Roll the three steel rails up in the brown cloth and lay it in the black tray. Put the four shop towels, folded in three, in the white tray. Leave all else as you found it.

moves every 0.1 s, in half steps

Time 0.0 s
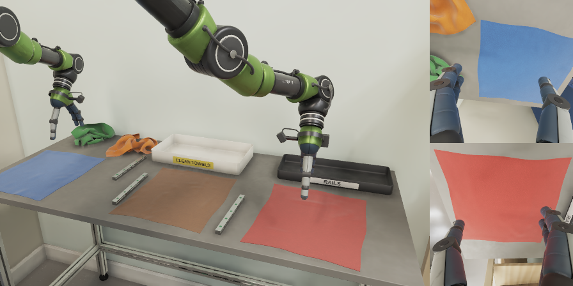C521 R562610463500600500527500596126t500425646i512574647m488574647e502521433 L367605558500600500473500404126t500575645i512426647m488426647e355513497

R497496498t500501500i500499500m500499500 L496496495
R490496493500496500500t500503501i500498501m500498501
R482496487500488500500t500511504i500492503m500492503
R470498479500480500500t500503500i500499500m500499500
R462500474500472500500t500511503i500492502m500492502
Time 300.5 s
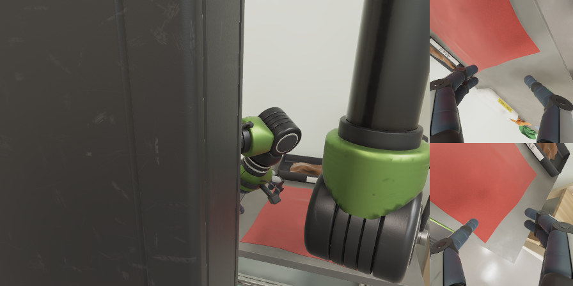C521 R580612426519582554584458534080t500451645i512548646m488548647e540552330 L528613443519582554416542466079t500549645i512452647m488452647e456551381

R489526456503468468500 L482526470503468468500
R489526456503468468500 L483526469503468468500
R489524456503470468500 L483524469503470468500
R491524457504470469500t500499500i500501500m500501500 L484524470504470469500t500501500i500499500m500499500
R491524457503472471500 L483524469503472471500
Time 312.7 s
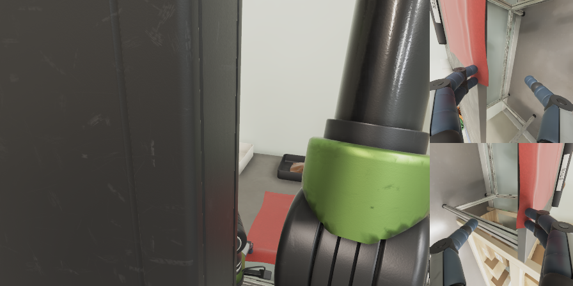C521 R573647399527563573522423559081t500450645i512548647m488548647e529546309 L517646419526564572479577440081t500550646i512452646m488452646e435552373

R501494503t500504500i500497500m500497500 L499494502t500496500m500504500
R502490504496498502500t500513500i500490500m500490500 L501492503t500499500i500502500m500501500
R501488506t500504500i500496500m500496500 L501490503t500497500i500503500m500503500
R501486506t500509500i500492500m500492500 L501488503t500487499i500511500m500510500
R501488506t500499500i500499500m500499500 L501488503t500495500i500504500m500505500
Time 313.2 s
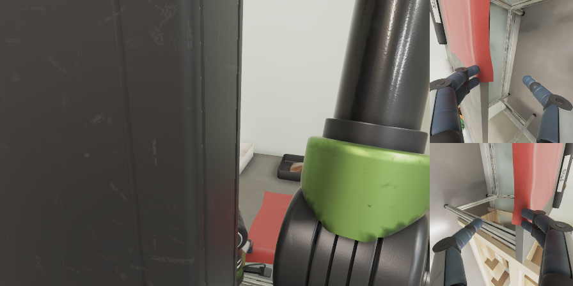C521 R574645399525565572522424561065t500459646i512541647m488541647e529546309 L517645420526565572478576439070t500544645i512458646m488456646e434552373

R501488506t500501500i500499500m500498500 L501490503t500494500i500506500m500506500
R502492504i500499500m500499500 L501492503t500500501i500501500m500502500
R501492503t500502500i500498500m500498500 L501494503t500498500
R501494503t500505500i500496500m500497500 L502494504t500496499i500503500m500503500
R501494503t500501500i500499500m500499500 L502494504t500499500i500501500m500501500
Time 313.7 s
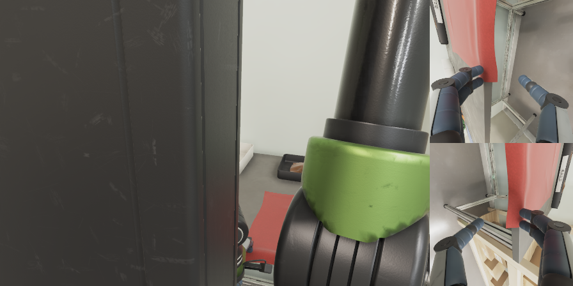C521 R574643400525565571522424562059t500462646i512538647m488538647e529546309 L517643421526565572478576439059t500538645i512462646m488462646e434552372

R502494504t500502500i500498500m500498500 L502494504t500497500i500502500m500502500
R501494506t500513498i500490499m500490499 L502494504t500487498i500510499m500510499
R501492506t500505500i500495500m500495500 L501494503t500495500i500505500m500505500
Ri500499500m500499500 L499494504t500499500i500501500m500501500
R502494504t500508498i500493499m500492499 L499494504t500492498i500507499m500507499
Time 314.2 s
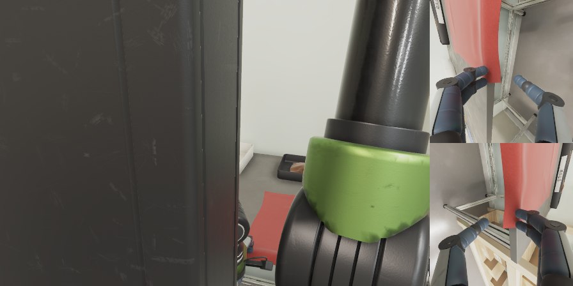C521 R574642401525565571522424562046t500469645i512532646m488532646e529546309 L518642421526565572478576439045t500531645i512468646m488468646e434552372

R501494503t500501500i500499500m500499500 L499494504t500500501i500500501m500500501
R501494503t500509498i500493499m500493499 L501496503t500491498i500507499m500507499
Rt500497501i500500501m500500501 Lt500504502i500500501m500500501
L500498500t500503501
hold
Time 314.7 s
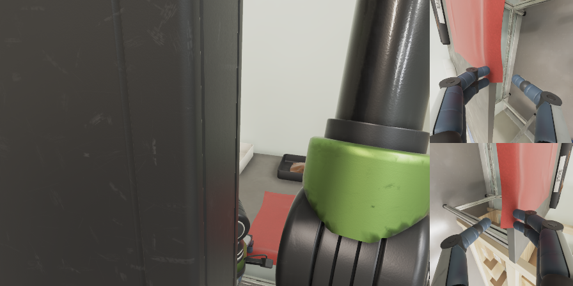C521 R574641402525565571522424562039t500472645i512528647m488528647e529546309 L518641422526565572478576439039t500528645i512472646m488471647e434552372

Ri500501500m500501500 Li500499500
Lt500501500
Rt500499501 Lt500501500i500499500
R502502501504500498500t500499500 L502502501504500498500
R502506504508500496500t500499500i500501500m500501500 L502504504509500497500t500501500i500499500m500499500
R504508505513502495500 L503508507513500495500
R503508507517502493500t500499500i500501500m500501500 L504508508515500496500t500501500i500499500
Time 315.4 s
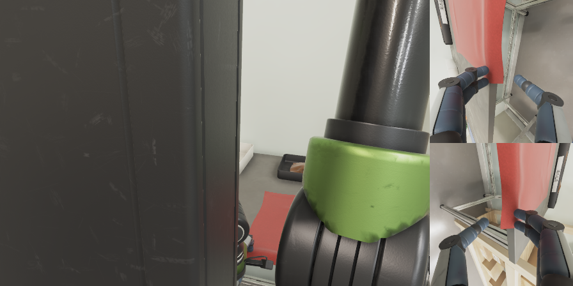C521 R575642402526563573521422559043t500469645i512529647m488529647e529546309 L518642423527562574479579442043t500531646i512470647m488470647e434552372

R503506507517502493500t500499500i500501500m500501500 L504506508516500494500t500501500m500499500
R503506507517500493500 L504506508516502494500
R503502509517500493500 L503504509516502494500
R505502511516500494500 L504502512515502493500
R504500512516500494500 L504500515515500493500
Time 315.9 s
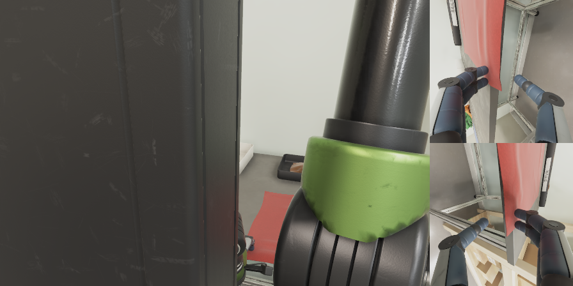C521 R576643404529552580518415549044t500469645i512530647m488530647e529546309 L519643425529553580482585451044t500531646i512470647m488470647e435552373

R503500514516500494500t500501500i500499500m500499500 L504500515515500493500t500499500m500501500
R503500514516500494500 L504500512515500496500i500501500
R502500511513500495500t500502500i500498500m500498500 L500500510515500496500t500498500i500502500m500502500
R503498507511500495500t500503500m500498500 L501498506512500496500t500497499m500502499
R501496503t500501500m500499500 Lt500499500i500501500m500501500
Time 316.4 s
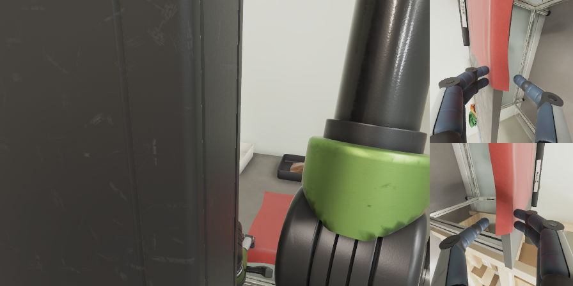C521 R576643407531544585514410541041t500471645i512529647m488529647e529546310 L520643427531544585485590459041t500529645i512471647m488471647e437552373

R498494499t500501500i500499500m500498500 L498496499t500499500i500501500m500501500
R497494498t500506499i500495499m500495499 L499494497t500494499i500505499m500505499
R498492496t500505500i500495500m500495500 L498492496t500496500i500505500m500505500
R498492496t500505500i500495500m500495500 L498492496t500496500i500505500m500505500
R498492496t500504500i500496500m500496500 L498492496t500497501i500504501m500504501
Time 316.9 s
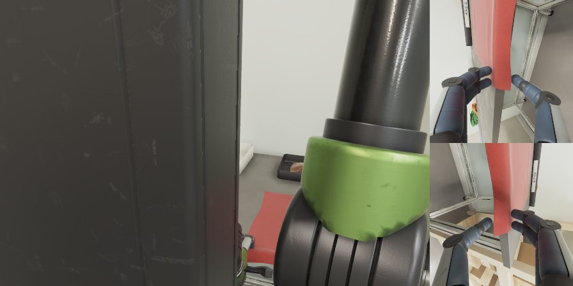C521 R576642407531542585514409540031t500476645i512524646m488524647e529546309 L520641427531542585485591461032t500525645i512476646m488476646e436552373

R498492496t500501500i500499500m500499500 L496492495t500499500i500501500m500501500
R498492496t500505499i500496499m500496499 L498492496t500495499i500504499m500504499
R498492496t500504500i500496500m500495500 L498492496t500495500i500505500m500505500
R498492496 L498492496
R498494496t500503501i500497501m500496501 L498492496t500497501i500504501m500504501
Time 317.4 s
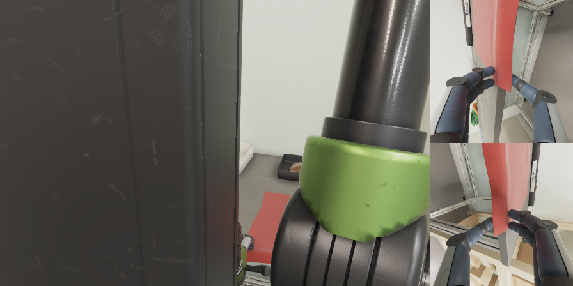C521 R576640406531542585514409540020t500481645i512519646m488518646e528545308 L519640426531542585485591460021t500519645i512481647m488481647e435552373

R498494496t500501500i500499500m500499500 Lt500498499i500502499m500502499
Rt500505499i500496499m500496499 Lt500499500i500502500m500501500
Rt500501500i500499500m500499500 Lt500497499i500503499m500503499
Rt500505498i500496499m500495499 Lt500492497i500507498m500507498
Rt500499501i500499501m500500501 Lt500500501i500501500m500500501
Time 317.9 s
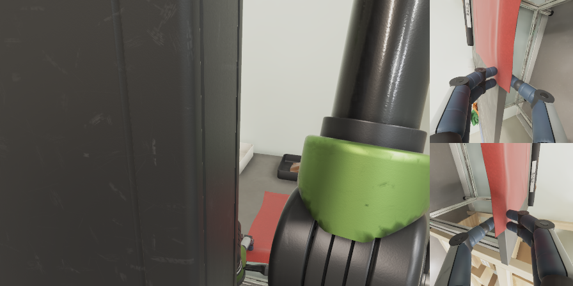C521 R576640406531542585514409540013t500485645i512516646m488515646e528545308 L519640426531542585485591460011t500514644i512486646m488486646e434552373

Li500498501m500499501
Lt500504502i500497501m500497501
Rm500501500
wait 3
R498498499t500502499i500498499m500498499 L499498497t500499500m500501500
R498496496t500505498i500495498m500496498 L501496496t500495498i500503499m500503499
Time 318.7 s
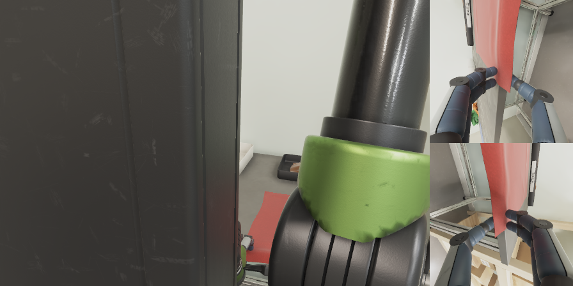C521 R576639406531542585514409540013t500485645i512515647m488515646e527545307 L519639426531542585485591461014t500516646i512485646m488485647e434552373

R498494496t500502499i500498499m500498499 L499494494t500496500i500503500m500503500
R499494494t500505498i500496499m500496499 L499494494t500497499i500502499m500502499
R498496496501500503500t500502501i500497501m500498501 Lt500494497i500505498m500505498
R498496496m500498501 L498496496t500500501i500499500m500500501
R498498496t500499500i500501500m500501500 Lt500496499i500503500m500503500
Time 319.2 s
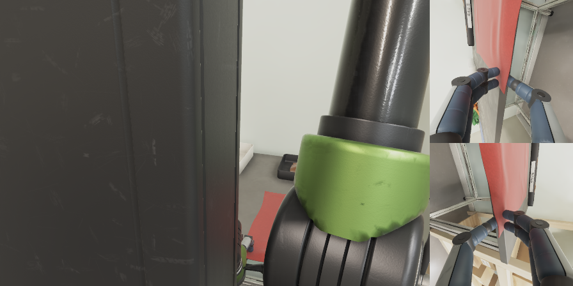C521 R576639405531542585515409540005t500489645i512510647m488511646e527545307 L519639425531542585485591461005t500511644i512488645m488488646e434552373

Rt500506497i500495498m500495498 Lt500492497i500506498m500506498
Rt500502500i500498500m500499500 Lt500501501i500498501m500500501
Rt500505499i500495499m500496499 Lt500498500i500501500m500503500
Rt500501502i500497501m500498501 L498500499t500494498i500505499m500506498
Rt500502502i500497501m500497501 Lt500488495i500509497m500510496
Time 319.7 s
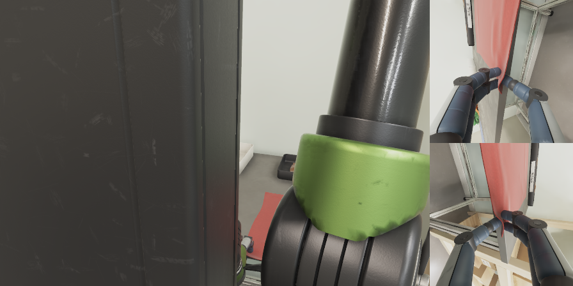C521 R575639405531542585515409540000t500492645i512508647m488509646e526545307 L519638425531542585485591461000t500505643i512492645m488493645e433552373

R498498499t500503501i500496500m500497501 Lt500490495i500509497m500509496
Rt500505500i500494500m500495500
Rt500507499i500493499m500493499
Rt500502499m500492499 Lt500491496
Rt500505498m500495498
Rt500512494i500489495m500490495
Rt500518491i500486493m500487493 Lm500508497
Rt500520490i500483492m500485493 Li500508497
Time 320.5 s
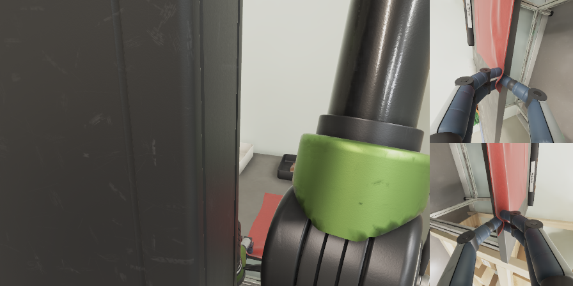C521 R575638404531542585515409540000t500492646i512506648m488506647e526544307 L519638425531542585485591461000t500504643i512493645m488494645e433552373

Ri500484492 L498498499
R501500498
Lt500490495
hold
L498500499
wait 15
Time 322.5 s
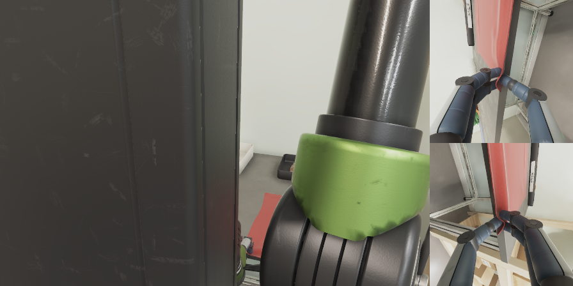C521 R575638404531542585515409540000t500493646i512505648m488506647e526545307 L519638425531542585485591461000t500504643i512493645m488494645e433552373

R498486499 L500486500498498499500
R497472501498500499500 L500474500
R499460502 L500462500497498501500
R501454503 L500456500497500501500
R501452506497500501500 L502450504497500501500
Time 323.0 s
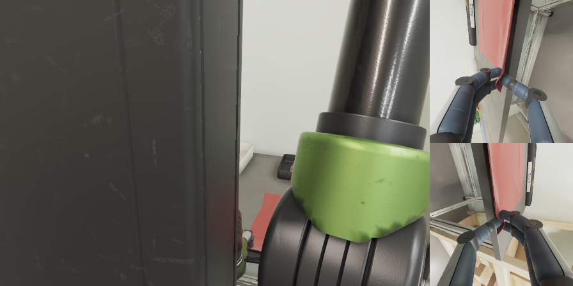C521 R575633405531543585515410540000t500493646i512505648m488506647e525543304 L519633425530543585486590459000t500504643i512493645m488494645e431552373

R502448508 L503448507497500501500
R504446515496500499500 L504446515496500502500
R507444525496500499500 L508444523496500502500
R512444535494500501500 L512442535494500501500
R517442546 L514440546
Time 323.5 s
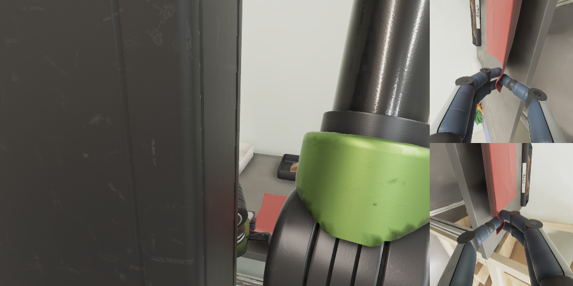C521 R577623409530546584515411543000t500493646i512505648m488506647e526542302 L521623429530546583485589456000t500504643i512493645m488494645e428551371

R519440557496500502500 L519440557494500501500
R522438564496500502500 L522438564496500502500
R523434569494500501500 L523436569496500502500
R524434570494500501500 L524434570496500502500
R524432568494500501500 L523432569496500502500
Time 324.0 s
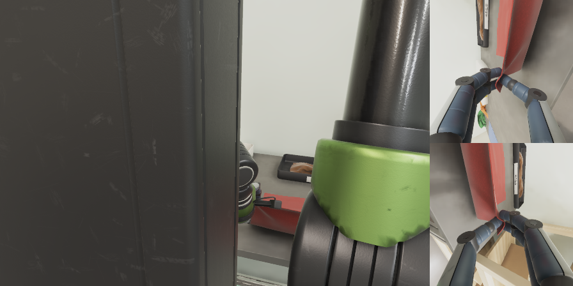C521 R581611421530549582516413546000t500493646i512505648m488506647e531546307 L525611441530549582484587453000t500504643i512493645m488494645e432552371

R523430565496500502500 L522430566496498502500
R522428564496500502500 L520428563496498502500
R520426563496500502500 L520426563
R520424563496498502500 L520424563496500502500
R522422564496500502500 L522424564
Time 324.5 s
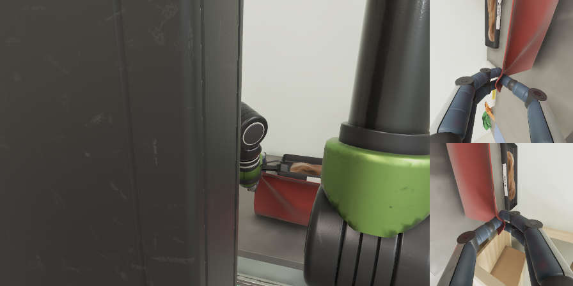C521 R585597434529552581517414549000t500493646i512505648m488506647e536549317 L529597454529552580483585451000t500504643i512493645m488494645e440552374

R522424564496500502500 L522424564496500502500
R522422564 L522424564496500502500
R522424564496500499500 L520422565
R522422564496500499500 L520422563497500501500
R522422564494500501500 L520422563497500501500
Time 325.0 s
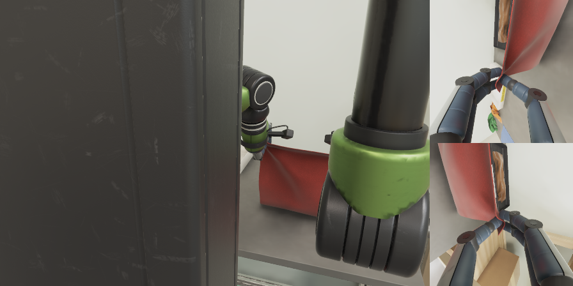C521 R589583446529554579518416551000t500493646i512505648m488506647e542552331 L534583466529554579482584449000t500504643i512493645m488494645e450552381

R522424564 L519424564497498501500
R520426563 L519426564497498501500
R519428564 L519428564497498501500
R520428563499500502500 L520430563
R520430563 L518430561
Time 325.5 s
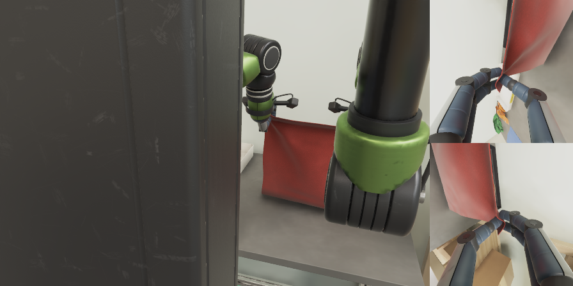C521 R593569459528556578519417552000t500493646i512505648m488506647e549552347 L538569479528556578482583447000t500504643i512493645m488494645e461549391

R518432561 L518432561
R518434559 L517434560
R518434559 L518436559
R517436556 L516438557
R516440555 L514440556
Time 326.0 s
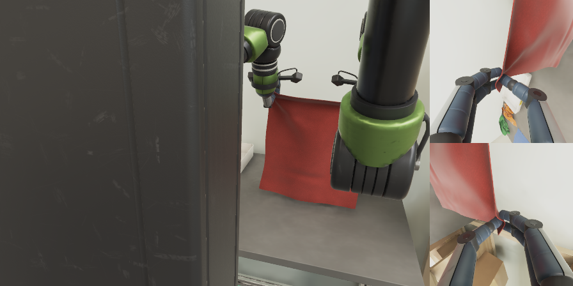C521 R597557471528556578519417553000t500493646i512505648m488506647e555549362 L541557491528556578482583447000t500504643i512493645m488494645e470544401

R515442552 L514442554
R515444552 L513444551
R515446549 L513446548
R513448548 L511448547
R512452545 L512452545
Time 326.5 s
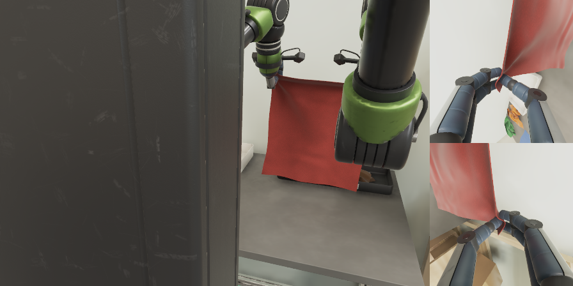C521 R600547481528556578519417553000t500493646i512505648m488506647e560544375 L545547501528556578482583447000t500504643i512493645m488494645e476538410

R510456541 L510456541
R511458537 L508460537
R506470526 L506470526
hold
hold
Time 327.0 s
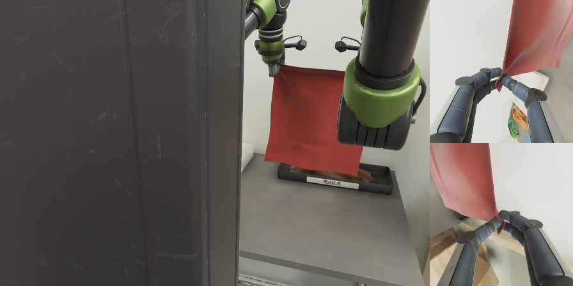C521 R602541487528556578519417553000t500493646i512505648m488506647e563539383 L546541507528556578482583447000t500504643i512493645m488494645e480533416

hold
hold
hold
hold
hold
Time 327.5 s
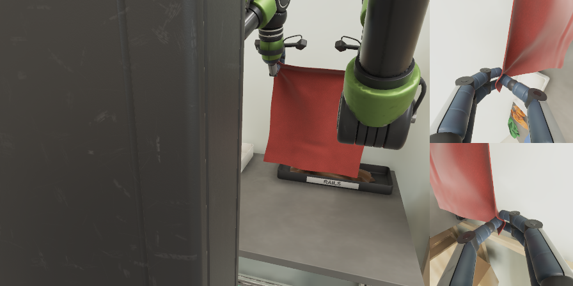C521 R602541487528556578519417553000t500493646i512505648m488506647e563539383 L546541507528556578482583447000t500504643i512493645m488494645e481533416

L497498498
hold
hold
hold
hold
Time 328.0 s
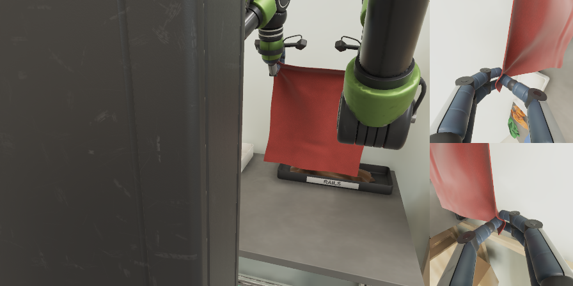C521 R602541487528556578519417553000t500493646i512505648m488506647e563539383 L546541507528556578482583447000t500504643i512493645m488494645e481533416

hold
L496498499
hold
hold
L497498498
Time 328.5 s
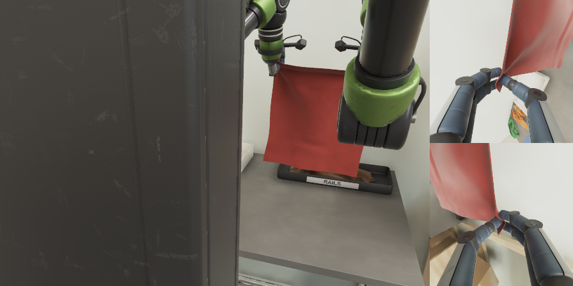C521 R602541487528556578519417553000t500493646i512505648m488506647e563539383 L546541507528556578482583447000t500504643i512493645m488494645e480533416

hold
hold
hold
hold
hold
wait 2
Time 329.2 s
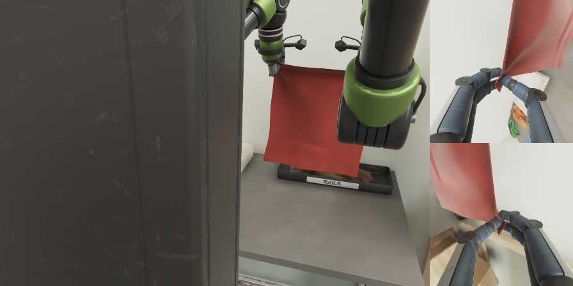C521 R602541487528556578519417553000t500493646i512505648m488506647e563539383 L546541507528556578482583447000t500504643i512493645m488494645e480533416

hold
hold
hold
hold
hold
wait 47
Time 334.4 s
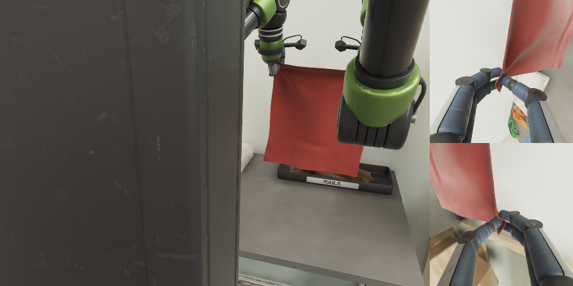C521 R602541487528556578519417553000t500493646i512505647m488506647e563539383 L546541507528556578482583447000t500504643i512493645m488494645e480533416

hold
B501502500
B505507499
B511515499
B517524498
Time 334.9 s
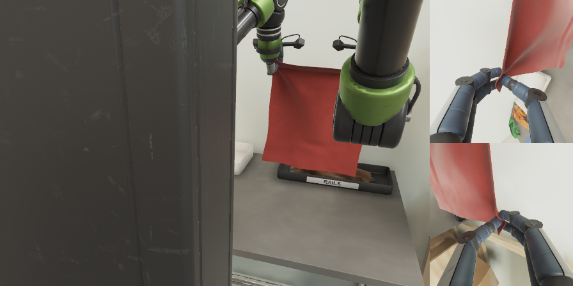C521 R600541490528556578519417552000t500493646i512504647m488506647e561539386 L545540510528556578482583447000t500504643i512493645m488494645e479533419

B522532497
B527540496
B532546496
L496498499500502500500 B535551496
B538554496
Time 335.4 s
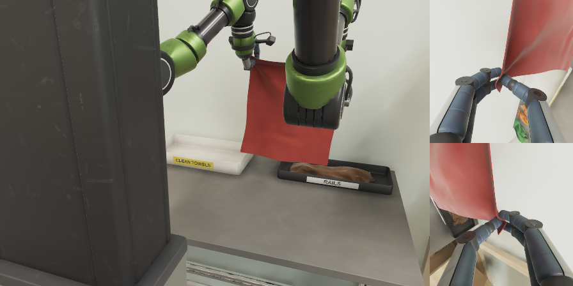C521 R585541512529556578520417552000t500493646i512504647m488506647e546539406 L529541533529556577481583447000t500504643i512493645m488494645e464533440

B539557495
B540557495
L497498498 B540557495
B539556495
B536553495
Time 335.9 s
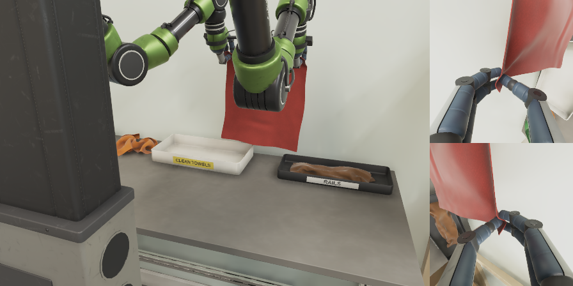C521 R567541539531556577521417552000t500493646i512504647m488506647e526539434 L512541561531556577479583448000t500504643i512493645m488494645e445533469

B533548496
B529542497
B525536497
B520528497
B514520498
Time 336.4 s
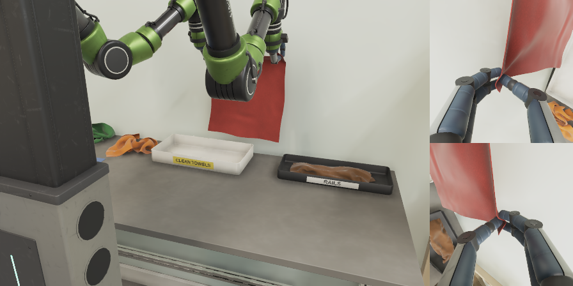C521 R555541557532556577521417552000t500493646i512504647m488506647e512539454 L500541580532556576479583448000t500504643i512493645m488494645e431533490

R505498493 B508511499
hold
hold
hold
hold
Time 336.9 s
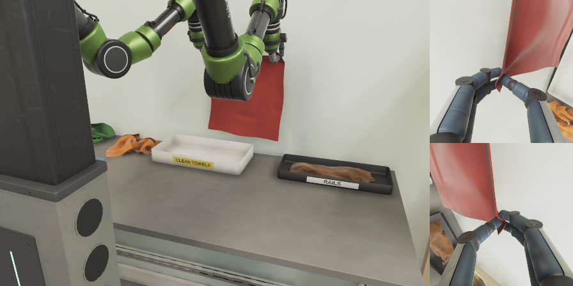C521 R555541558532556577522417551000t500493646i512504647m488506647e510539456 L500541580532556576479583448000t500504643i512493645m488494645e430533493

hold
hold
hold
hold
hold
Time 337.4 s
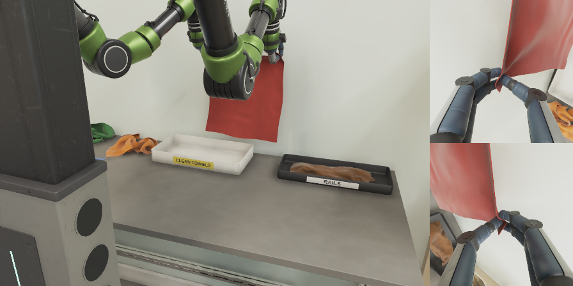C521 R555541559532556577521417552000t500493646i512504647m488506647e510539457 L500541582532556576479583448000t500504643i512493645m488494645e430533493

hold
hold
hold
hold
hold
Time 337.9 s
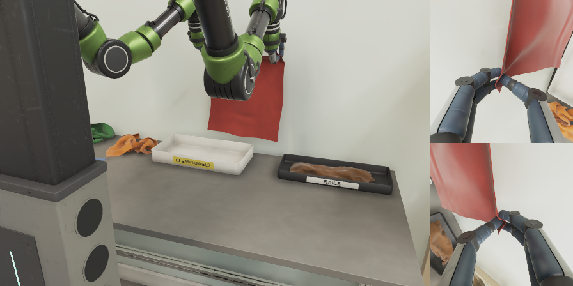C521 R555541559532556577521417552000t500493646i512504647m488506647e510539457 L500541581532556576479583448000t500504643i512493645m488494645e430533493

hold
hold
hold
R497498498
R488498499 L488498499
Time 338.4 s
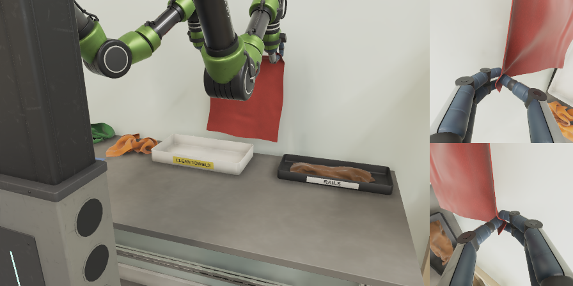C521 R555541558532556577521417552000t500493646i512504647m488506647e510539457 L500541581532556576479583448000t500504643i512493645m488494645e430533493

R480498501 L478498500
R470498501 L468500500
R464498502 L463500501
R462500503 L460500501
R461500504 L459500503
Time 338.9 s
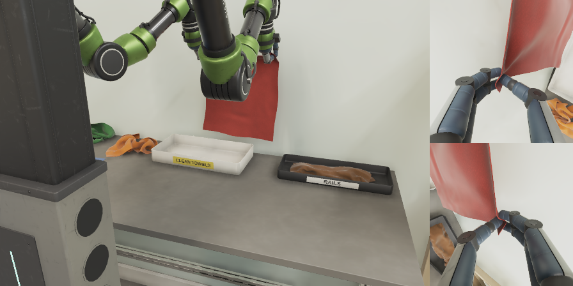C521 R549541559532556577521417552000t500493646i512504647m488506647e508540456 L494541581532556576479583448000t500504643i512493645m488494645e427535493

R459502506 L459500506
R461502507497500501500 L459502506499498502500
R458504508 L458504508
R458504508 L458504508
R458504508 L457506509
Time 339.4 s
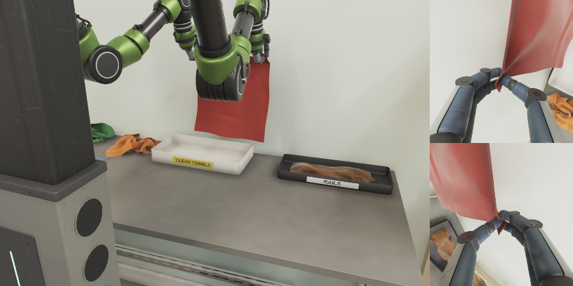C521 R542542561532557576522418553000t500493646i512504647m488506647e505540457 L487542583531557576479582447000t500504643i512493645m488494645e423537492

R457504509500498500500 L457506509
R460506509 L457506509
R460506509 L458506508
R460508511499498502500 L459508510497500501500
R459510513497500501500 L459510513
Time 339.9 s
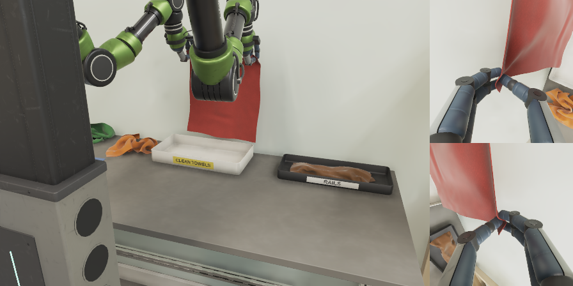C521 R534543563531557576521418553000t500493646i512504647m488506647e502540457 L479543585531557576479582447000t500504643i512493645m488494645e419538492

R459512518496500502500 L459512518496498502500
R460516519 L459516520
R464518521497500501500 L464518521
R469520520497500501500 L466522520497500501500
R476522517 L474522516497500501500
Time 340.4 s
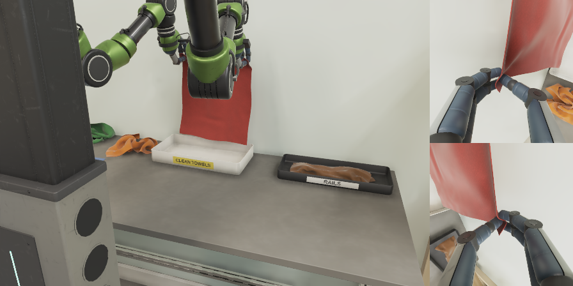C521 R527547567531559575522419555000t500493646i512504647m488506647e500540459 L472547589530559575478581445000t500504643i512493645m488494645e416539493

R482522512496500502500 L482522512496500502500
R490524508 L490524508
R495524504 L495524504496500502500
R499526502497500501500 L499526502
R501528498496500502500 L498526499
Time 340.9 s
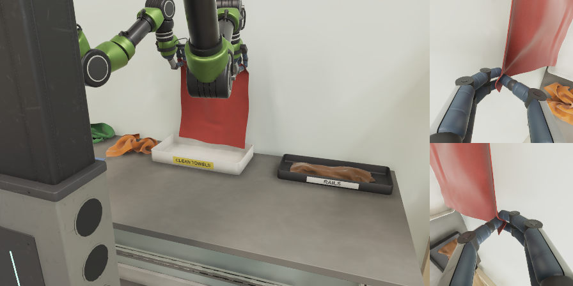C521 R526552569530561573523421556000t500493646i512504647m488506647e499539460 L471552591529561573477579443000t500504643i512493645m488494645e415539494

R501528498 L498528499497500501500
R501528498 L498526499497500501500
R499526497497500501500 L498526499
R499524497 L498524499497500501500
R499516497 L498516499
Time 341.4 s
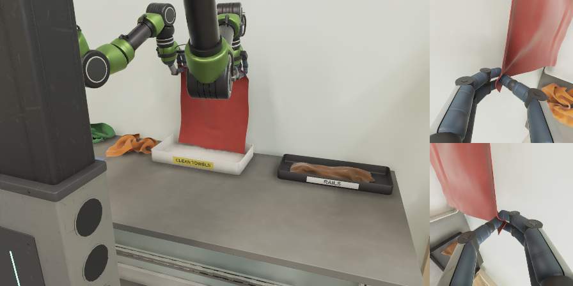C521 R526557569530563572524422558000t500493646i512504647m488506648e499540459 L471557591529562573477578442000t500504643i512493645m488494645e414540493

hold
hold
hold
hold
hold
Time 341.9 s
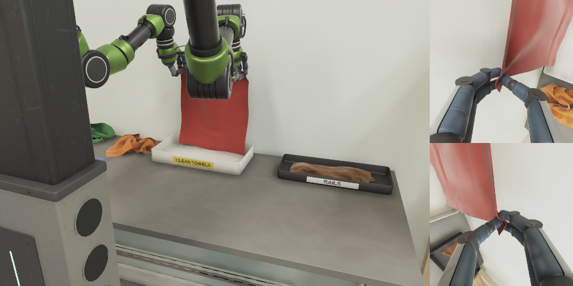C521 R526558569530563572523422558000t500493646i512504647m488506648e499540459 L471558591529563572477578442000t500504643i512493645m488494645e414540493

hold
hold
hold
hold
hold
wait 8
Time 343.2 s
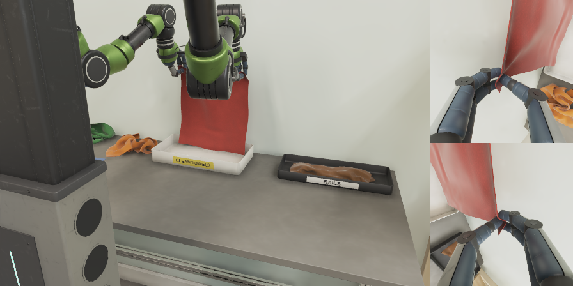C521 R526558569530563572523422558000t500493646i512504647m488506647e499540459 L471558591529563572477578442000t500504643i512493645m488494645e414540493

R500502500 L500504500
R503508502499498502500 L502508501499500502500
R505512503 L502512504
R505514503 L504514505
R503516502497500501500 L502516504499502502500
